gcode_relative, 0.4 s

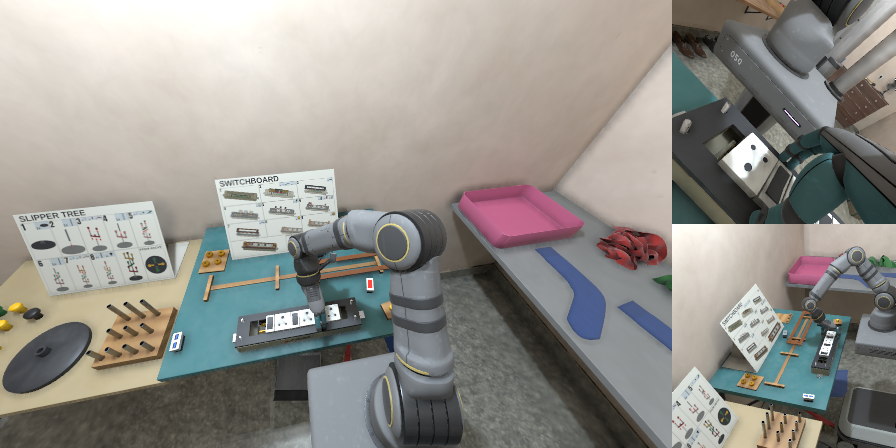R 310 140 59, 1 -4 -100, -100 -4 -1, 58, tips 13 4 105, 18 75 106, 4 74 106. Base. Head -10 44. Camera 21 145 694, 71 -12 -69, -17 -98 0

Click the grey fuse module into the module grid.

G91 G1 X2.8 Y-0.8 Z13.6 A0.0 B0.0 C-1.0 S54.3
M100 (index) 0.1 -0.9 0.0
